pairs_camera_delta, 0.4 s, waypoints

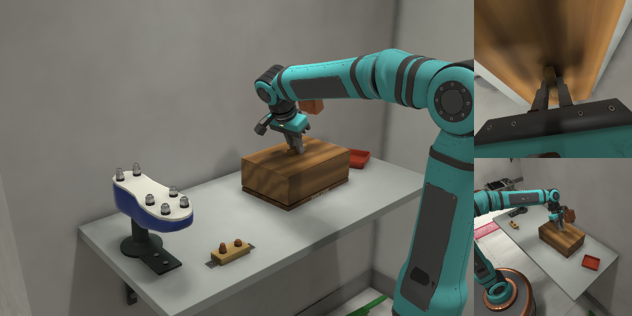R 172 -28 1421, 33 72 61, -68 -27 68, 17. Camera 640, -2 -92 -38

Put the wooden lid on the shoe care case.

position x=+1 y=+8 z=+4 grip=-17
